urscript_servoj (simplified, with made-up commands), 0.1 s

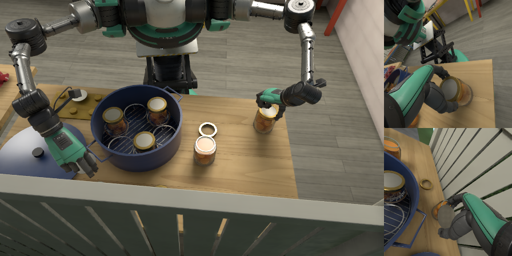R joints 117 59 -93 80 105 -59 -19, 664 -287 159, -2 1 -100, 79 61 0, 60, tips 15 10 125, 24 84 126, 6 84 125, -10 40 64, -22 40 58. L joints 127 59 -117 81 127 -106 -134, 486 349 101, 0 -1 -100, 90 43 0, 68, tips 15 -6 124, 24 -89 125, 7 -89 125, -10 -43 55, -22 -42 51. Torso joints 101. Base. Camera 1079 -38 854, -58 9 -81, 13 99 2
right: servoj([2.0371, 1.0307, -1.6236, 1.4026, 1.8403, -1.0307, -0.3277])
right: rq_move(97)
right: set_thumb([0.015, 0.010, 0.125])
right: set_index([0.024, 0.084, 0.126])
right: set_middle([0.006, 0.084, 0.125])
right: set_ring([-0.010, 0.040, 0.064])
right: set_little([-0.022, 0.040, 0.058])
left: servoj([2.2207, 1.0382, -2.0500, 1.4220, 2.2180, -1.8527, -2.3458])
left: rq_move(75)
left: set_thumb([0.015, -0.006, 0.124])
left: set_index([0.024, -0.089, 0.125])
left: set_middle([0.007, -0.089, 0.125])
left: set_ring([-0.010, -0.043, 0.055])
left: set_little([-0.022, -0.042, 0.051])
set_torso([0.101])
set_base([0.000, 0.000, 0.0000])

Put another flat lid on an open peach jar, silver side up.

right: servoj([2.0280, 0.8745, -1.6458, 1.2598, 1.7235, -0.9736, -0.1367])
right: rq_move(100)
right: set_ring([-0.010, 0.040, 0.065])
left: servoj([2.2165, 1.0321, -2.0521, 1.4193, 2.2146, -1.8527, -2.3476])
left: rq_move(115)
left: set_thumb([0.014, -0.018, 0.124])
left: set_index([0.024, -0.084, 0.126])
left: set_middle([0.007, -0.082, 0.125])
left: set_ring([-0.011, -0.042, 0.056])
set_base([0.000, 0.000, -0.0002])
